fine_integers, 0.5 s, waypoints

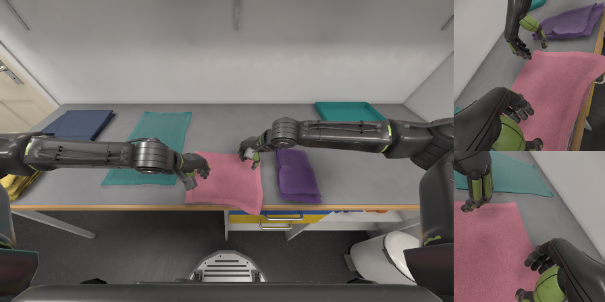R 451 -83 886, -8 -4 -100, 81 58 -9, 39, tips 15 20 124, 21 74 126, 4 74 126, -13 75 122, -28 76 109. L 372 100 887, -7 4 -100, -78 62 8, 40, tips 15 -19 124, 21 -74 125, 4 -74 126, -12 -74 122, -27 -77 109. Base. Head 0 49. Camera 101 0 1351, 66 0 -75, 0 -100 0
45073,-8327,88646,-14060,-27533,1141,3928,1498,1971,12449,2094,7365,12581,410,7431,12599,-1260,7456,12172,-2798,7646,10949,37170,9968,88661,13525,-27887,-1040,3953,1474,-1937,12420,2110,-7398,12549,397,-7382,12563,-1230,-7435,12180,-2709,-7676,10933,0,0,0,-5,8495

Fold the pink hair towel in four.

51638,-2165,85995,-6195,-30728,217,3906,1513,1957,12449,2091,7372,12578,413,7438,12595,-1257,7463,12169,-2793,7665,10948,34844,3954,86015,4594,-31048,-168,3937,1489,-1918,12421,2107,-7405,12546,400,-7389,12560,-1227,-7442,12176,-2703,-7695,10932,7,-6,0,7,8494
